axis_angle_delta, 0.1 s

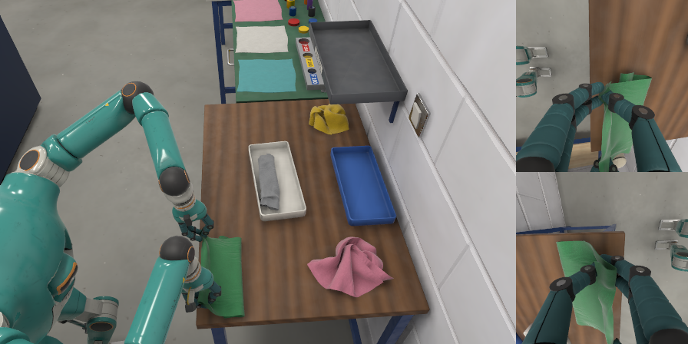R 530 -101 56, 17 0 -99, -99 0 -17, 0, tips 0 -7 146, 12 3 147, -12 5 148. L 510 96 66, 17 0 -99, 99 -1 17, 0, tips 0 7 147, 12 -5 148, -12 -5 148. Base. Camera 641 -573 1045, 4 68 -74, 100 -6 -1

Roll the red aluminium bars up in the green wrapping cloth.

right position: -0.4 -0.1 -0.9; rotation: -0.06 -1.00 0.00 0.5; thumb: 0.0 1.1 -0.5; index: 0.0 -0.7 -0.3; middle: 0.0 -0.9 -0.4
left position: -0.5 0.0 -1.3; rotation: -0.06 -1.00 0.00 0.5; thumb: 0.0 -1.1 -0.5; index: 0.0 1.0 -0.4; middle: 0.0 1.0 -0.4
